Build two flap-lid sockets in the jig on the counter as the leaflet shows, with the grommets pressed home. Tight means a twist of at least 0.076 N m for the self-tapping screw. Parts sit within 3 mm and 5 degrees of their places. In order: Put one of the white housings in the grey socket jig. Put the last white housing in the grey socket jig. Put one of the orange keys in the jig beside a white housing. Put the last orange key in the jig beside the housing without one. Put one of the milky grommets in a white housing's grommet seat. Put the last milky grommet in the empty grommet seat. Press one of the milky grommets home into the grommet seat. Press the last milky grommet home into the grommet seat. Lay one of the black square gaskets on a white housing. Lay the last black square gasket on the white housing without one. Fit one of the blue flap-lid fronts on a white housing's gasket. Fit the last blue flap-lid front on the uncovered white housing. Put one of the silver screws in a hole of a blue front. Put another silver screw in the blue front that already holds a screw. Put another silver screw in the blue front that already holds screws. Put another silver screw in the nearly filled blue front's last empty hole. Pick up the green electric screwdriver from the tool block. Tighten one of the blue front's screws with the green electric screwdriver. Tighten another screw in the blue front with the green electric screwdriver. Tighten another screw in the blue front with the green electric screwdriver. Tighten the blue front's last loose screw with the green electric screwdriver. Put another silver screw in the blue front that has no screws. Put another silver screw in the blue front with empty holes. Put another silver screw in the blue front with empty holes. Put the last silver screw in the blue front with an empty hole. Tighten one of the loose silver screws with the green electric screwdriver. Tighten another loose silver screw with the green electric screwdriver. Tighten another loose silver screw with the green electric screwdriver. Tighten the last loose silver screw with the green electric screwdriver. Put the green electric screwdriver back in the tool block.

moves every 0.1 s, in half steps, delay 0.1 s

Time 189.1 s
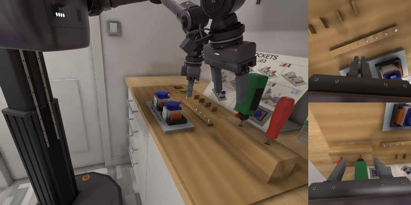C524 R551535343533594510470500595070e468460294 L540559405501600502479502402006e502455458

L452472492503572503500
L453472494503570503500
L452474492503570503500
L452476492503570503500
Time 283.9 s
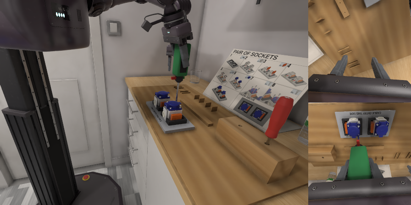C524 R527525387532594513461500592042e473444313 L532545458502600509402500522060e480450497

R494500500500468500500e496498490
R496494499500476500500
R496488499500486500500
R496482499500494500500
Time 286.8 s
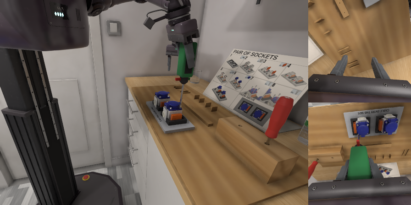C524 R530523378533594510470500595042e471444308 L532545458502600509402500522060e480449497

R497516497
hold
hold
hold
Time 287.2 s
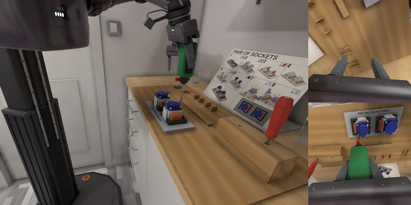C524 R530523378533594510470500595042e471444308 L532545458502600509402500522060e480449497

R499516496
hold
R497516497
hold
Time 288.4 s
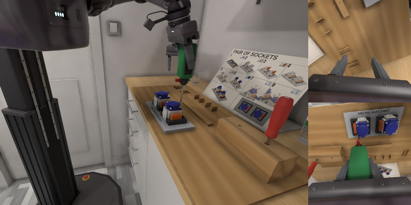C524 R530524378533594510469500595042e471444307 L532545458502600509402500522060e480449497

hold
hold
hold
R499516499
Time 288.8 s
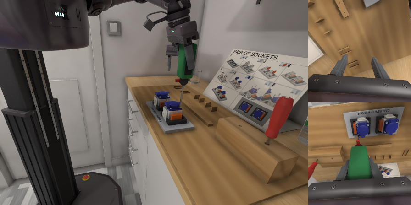C524 R530524378533594510470500595042e471444307 L532545458502600509402500522060e480449497

hold
R497514497
hold
hold
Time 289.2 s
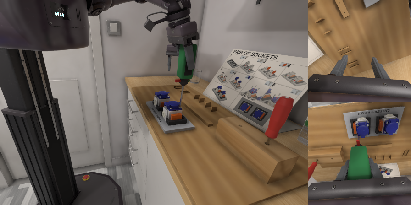C524 R530525378533594510470500595042e471445308 L532545458502600509402500522060e480449497

hold
hold
hold
hold
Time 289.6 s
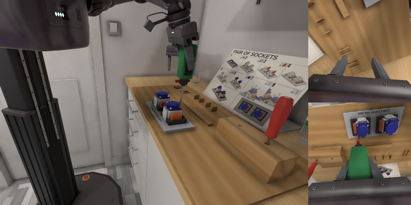C524 R530525378533594510470500595042e471445307 L532545458502600509402500522060e480449497

hold
hold
R499506496
R497502497500504500500
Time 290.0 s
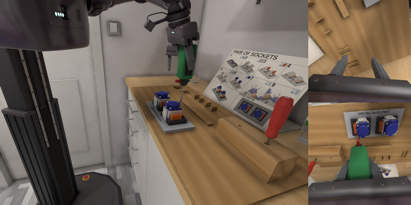C524 R530525378533594511467500594042e471445307 L532545458502600509402500522060e480449497

R497500497500490500500
R497500497500476500500
R496500499500470500500
R496500499500470500500e496498493
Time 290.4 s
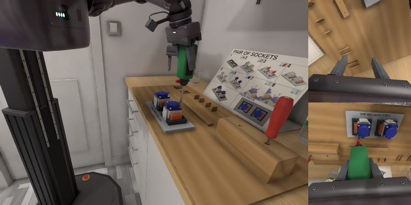C524 R530525378530594516454500589042e470445305 L532545458502600509402500522060e479449497

R496494499500476500500
R496488499500486500500
R497482500499494499500
R497482500
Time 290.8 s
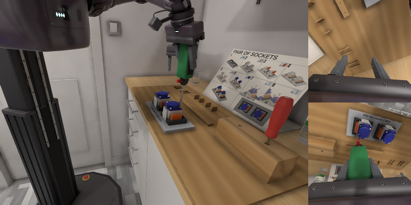C524 R530524378527594520441500581042e469444303 L533545457502600509402500522060e479450497

R496488499
hold
hold
hold
R496488499
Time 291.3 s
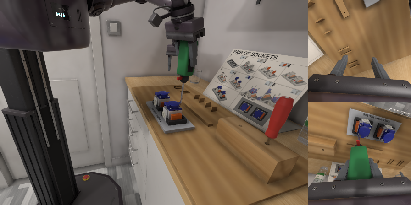C524 R530522378528594520441500581042e469443303 L532545458502600509402500522060e479450497

R492478500500504500500
R479482507500514500500
R466492515501524501500
R462496516500530500500
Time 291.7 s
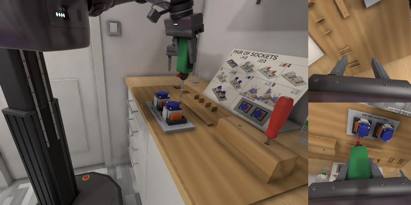C524 R528519379528594519445500584042e468442304 L532545457502600509402500522060e479450497

R459498516500532500500
R463498515500530500500e506492523
R469500512501524499500e505492521
R480504506501514499500
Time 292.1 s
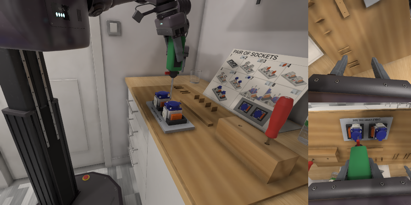C524 R520519383532594512466500594042e470441308 L532545458502600509402500522060e479450497

R490510502
hold
R497500497
R497500497
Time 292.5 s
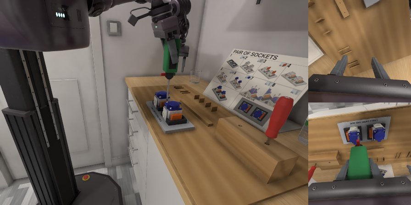C524 R518521384533594510472500596042e470441309 L532545458502600509402500522060e479450497

R496504499
R496508499
R497510497
R497510497
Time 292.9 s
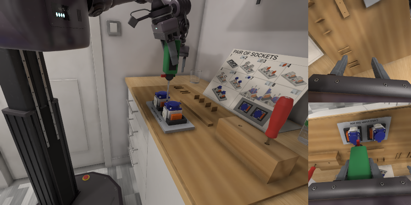C524 R518523384533594510472500596042e471442309 L532545458502600509402500522060e479450497

R497512497
R499514499
hold
hold
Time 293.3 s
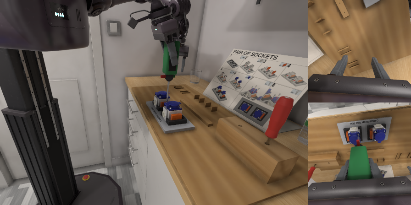C524 R518523384533594510471500596042e471442309 L532545457502600509402500522060e480450497

R497516497
hold
hold
R499516496501502501500
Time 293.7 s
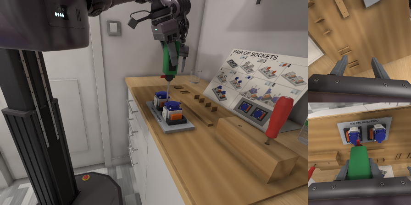C524 R518523384533594510471500596042e471442309 L532545458502600509402500522060e480450497

hold
hold
R497516497
hold
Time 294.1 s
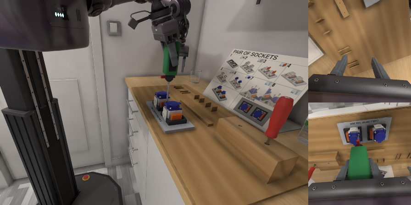C524 R518524384533594510471500596042e471443309 L532545458502600509402500522060e480450497

hold
hold
R497516497
hold
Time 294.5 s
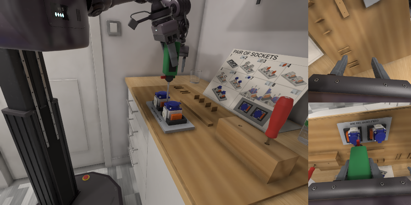C524 R518524384533594510471500596042e471443309 L532545458502600509402500522060e480450497

hold
hold
hold
R497514497
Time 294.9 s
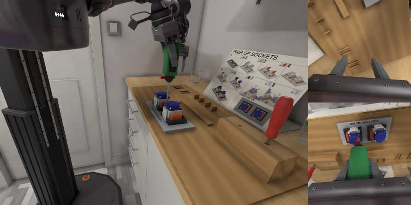C524 R518524384533594510471500596042e471443309 L532545458502600509402500522060e480450497

R497514497
R497514497
R497514497
R497514497
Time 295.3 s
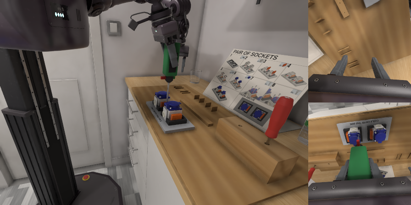C524 R518524384533594510472500596042e471443309 L532545458502600509402500522060e480450497

hold
hold
hold
hold
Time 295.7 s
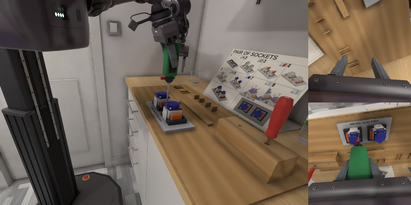C524 R518525384533594510472500596042e471443309 L532545458502600509402500522060e480450497

hold
hold
hold
hold
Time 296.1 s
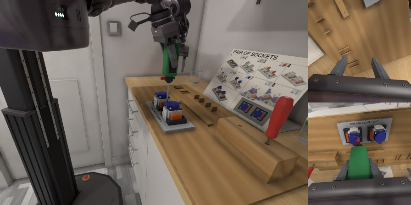C524 R518525384533594511469500595042e471443309 L532545458502600509402500522060e480450497

R497506497501506501500
R497502497501502501500
R497500497501490501500
R496500499501478501500
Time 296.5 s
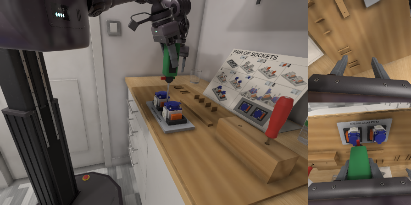C524 R518525384533594511468500595042e471443309 L532545458502600509402500522060e480450497

R496500499500470500500
R494500500500468500500e496500487
R496494499500476500500
R496490499500486500500
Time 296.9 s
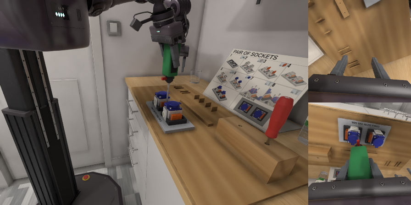C524 R518525384529594519446500584042e470444305 L532545457502600509402500522060e479449497

R497484500
R497480500
hold
hold
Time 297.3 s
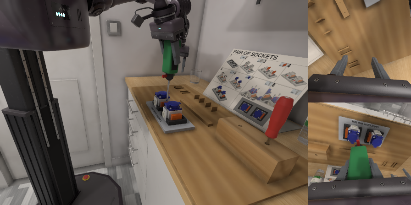C524 R518522385528594520443500582042e469442304 L532545458502600509402500522060e479449497

hold
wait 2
R497480497
R500464494
R515466484500502500500
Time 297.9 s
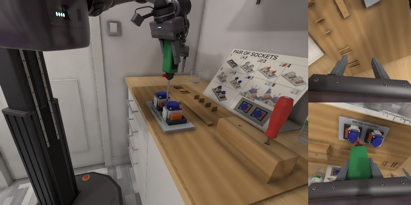C524 R518521384528594520443500582042e468442304 L533545458502600509402500522060e479449497

R536478474500506500500
R563492455500510500500e500500503
R585502441500514500500e504506504
R595504434500516500500e510512510
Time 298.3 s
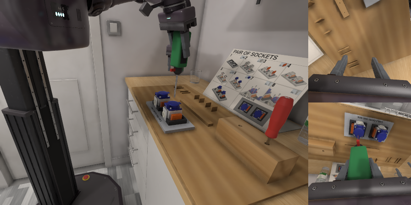C524 R527516379528594518446500584042e467440303 L532545458502600509402500522060e479450497

R597504435500516500500e516514518
R594504435500516497500e519514527
R594502435500516497500e520514534
R592502436500516497500
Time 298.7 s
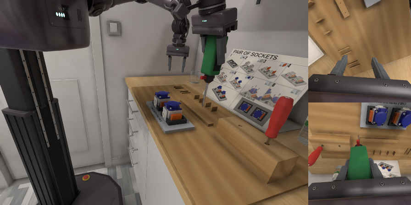C524 R549518364530594515457499590042e470443306 L533545457502600509402500522060e479450497

R587502439500516497500
R567502451500512497500
R545500468499508499500
R517498486
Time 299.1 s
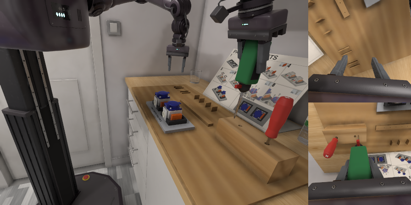C524 R568519351532594512467499594042e475447315 L533545458502600509402500522060e479450497

hold
R493494499501500499500
hold
R496500499
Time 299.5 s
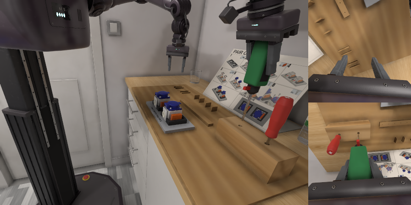C524 R571519349532594511469500595042e476448318 L532545458502600509402500522060e479450498

R496508499
R494514500
R494516500
R494514497
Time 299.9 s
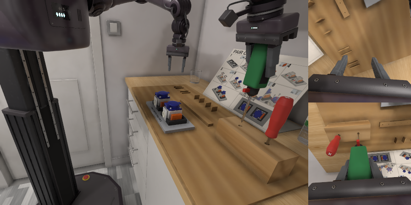C524 R571521349532594511469500595042e476449317 L533545458502600509402500522060e479450497

R493512496
R494514497
R496520499
R496528499
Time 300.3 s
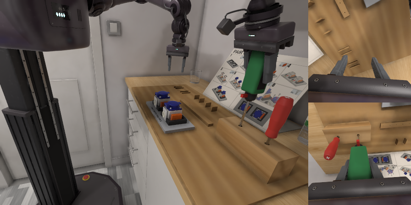C524 R571525349532594511469500595042e477451317 L532545458502600509402500522060e479450497

R496536499
R494538497
R494536497
R496532499e506516511
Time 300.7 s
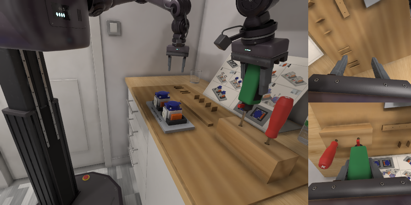C524 R571534349532594511469500595042e478456316 L532545458502600509402500522060e479450497

R496522499
R494510500
R494502497
hold
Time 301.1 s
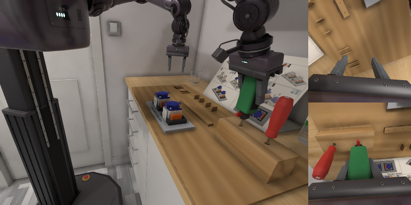C524 R571539350532594511469500595042e478458317 L532545458502600509402500522060e479450497

hold
hold
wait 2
R494496500
hold
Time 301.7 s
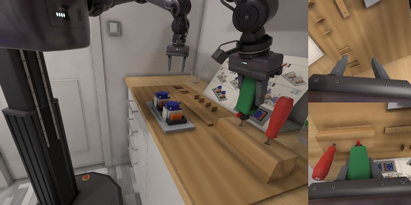C524 R571540349532594511469500595042e478458316 L532545458502600509402500522060e479450497

R493496499
hold
hold
R496498499500500500528
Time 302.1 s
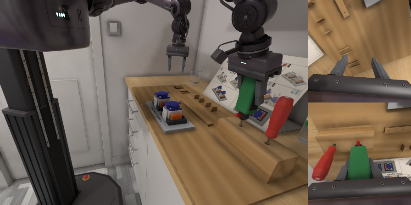C524 R571540349533594511469500595042e478458316 L532545458502600509402500522060e479450497

hold
hold
hold
hold
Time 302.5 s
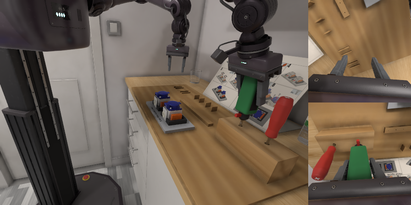C524 R571539350533594511469500595057e478458316 L532545458502600509402500522060e479450497

R494500497
R493500496
R482498493
R467496491
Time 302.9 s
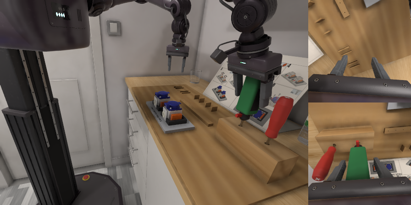C524 R570540349532594511469500595070e478458316 L532545458502600509402500522060e479450497

R456492485
R447490480
R437484475
R432480476
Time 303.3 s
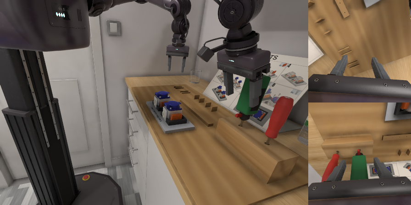C524 R560538346533594511469500595070e474455305 L532545457502600509402500522060e479450497

R439482480e470484454
R456486485e480484475
R476492493e490496487
Re500502500
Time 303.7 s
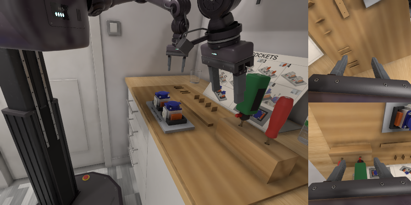C524 R549534342533594511469500595070e466451294 L532545457502600509402500522060e479450497

R497500497
hold
hold
R496498499
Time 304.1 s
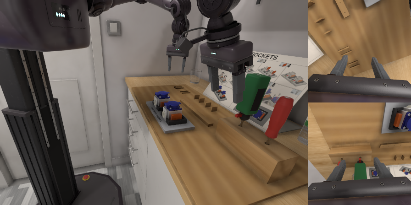C524 R549534342532594511469500595070e466451294 L533545458502600509402500522060e479450497

hold
hold
hold
hold
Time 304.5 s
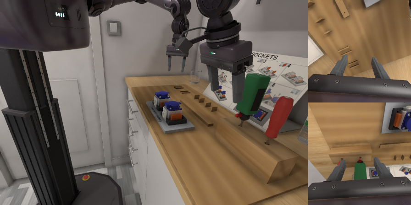C524 R549534343533594511469500595070e466451294 L532545458502600509402500522060e479450497

hold
hold
hold
hold
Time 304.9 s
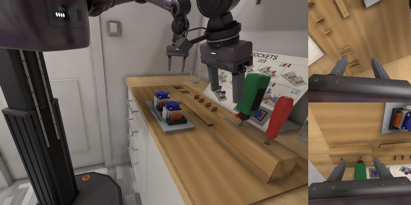C524 R549534343532594511469500595070e466451294 L532545458502600509402500522060e479450497

done
